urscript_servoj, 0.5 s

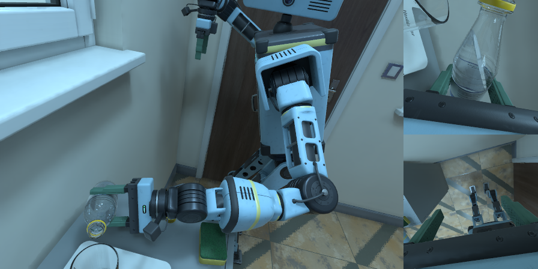R joints 137 2 -85 88 -61 96 -90, 359 73 353, 0 0 -100, 0 -100 0, 110. L joints -11 47 34 97 -113 9 -130, 445 670 113, 96 25 -13, 22 -41 89, 60. Torso joints 469. Camera 215 960 537, 8 -85 -53, -97 -18 14
servoj([2.3992, 0.0282, -1.4803, 1.5407, -1.0623, 1.6772, -1.5764]) # right
rq_move(0) # right
servoj([-0.1990, 0.8278, 0.5907, 1.6965, -1.9642, 0.1499, -2.2748]) # left
rq_move(117) # left
set_torso([0.469])

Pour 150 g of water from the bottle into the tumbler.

servoj([2.3986, 0.0298, -1.4804, 1.5429, -1.0623, 1.6765, -1.5759]) # right
servoj([-0.2588, 0.9061, 0.5575, 1.6690, -1.8196, 0.0422, -2.2409]) # left
rq_move(139) # left
